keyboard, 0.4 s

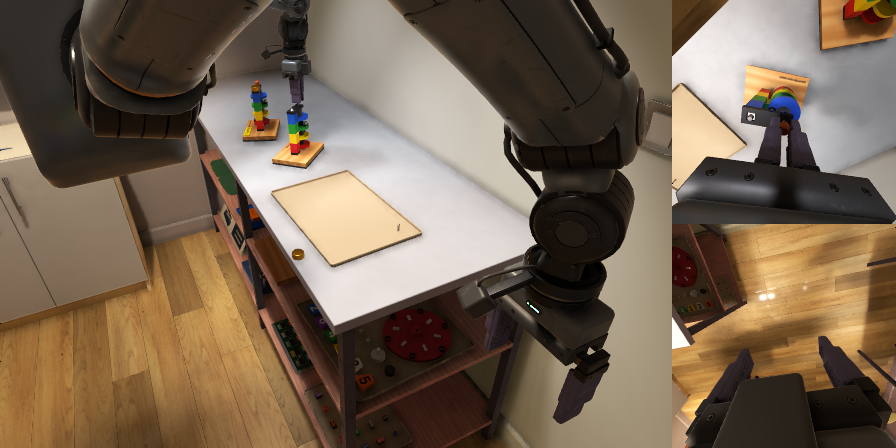R 200 427 328, 0 100 0, 43 0 -90, 94. L -135 494 1422, -1 100 1, 32 -1 95, 14. Base. Camera 686, -2 57 82, 100 3 0

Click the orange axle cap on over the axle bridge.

L> d1 f3 x14
